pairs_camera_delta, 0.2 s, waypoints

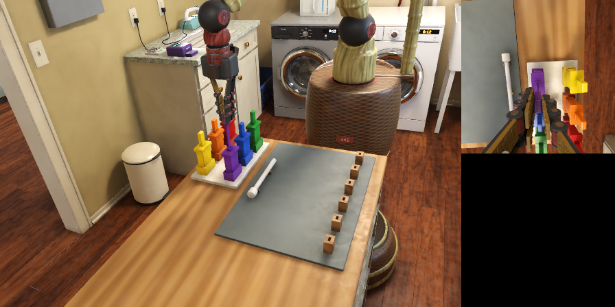R -14 -114 1086, 10 85 52, -89 -16 43, 11. Base. Camera 708, -10 -84 -53

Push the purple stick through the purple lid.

position x=+0 y=+3 z=+3 grip=-11 | base forward=+0 left=+0 turn_left=+0.0
